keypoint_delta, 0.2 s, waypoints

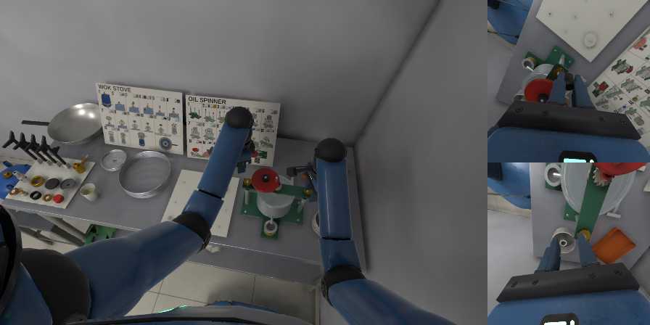R 228 716 389, 1 100 0, -20 0 98, 35. L -12 690 478, 0 100 0, -28 0 96, 18. Base. Camera 951, 0 81 58, 100 0 0

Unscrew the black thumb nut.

R482493515500500501498500501 L456521499503499482498499518 B500500500
